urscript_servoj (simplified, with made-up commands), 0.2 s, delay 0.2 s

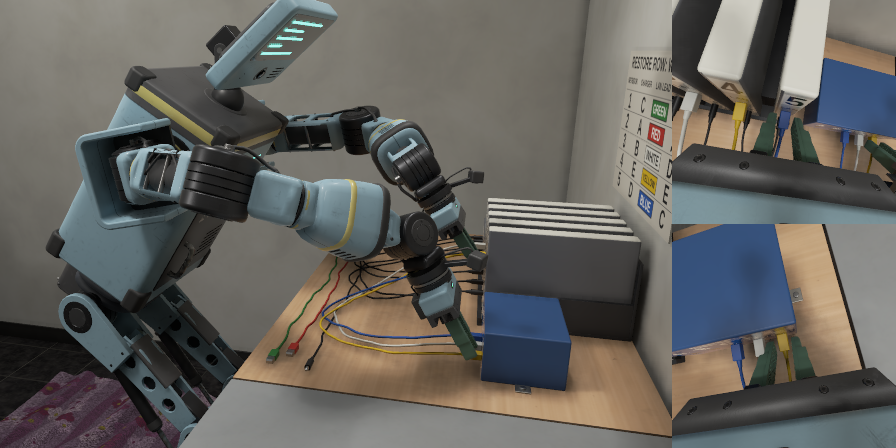R joints 134 45 -119 87 -104 48 -129, 679 -309 48, 51 1 -86, 1 -100 -1, 22. L joints 131 -9 -103 57 -109 69 -107, 677 -91 127, 58 0 -82, 1 -100 0, 22. Torso joints 334. Base. Camera 684 -1249 509, -23 94 -27, 97 24 1
right: servoj([2.3461, 0.7854, -2.0841, 1.5255, -1.8143, 0.8310, -2.2583])
right: rq_move(204)
left: servoj([2.2817, -0.1593, -1.8032, 0.9967, -1.8969, 1.2120, -1.8624])
left: rq_move(204)
set_torso([0.334])
set_base([0.000, 0.000, 0.0000])

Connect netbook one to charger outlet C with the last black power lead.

right: servoj([2.4249, 0.8721, -2.0869, 1.7067, -1.8760, 0.9240, -2.1309])
left: servoj([2.3570, -0.0720, -1.7893, 1.2291, -1.8929, 1.3080, -1.6992])
set_base([0.000, 0.000, 0.0005])
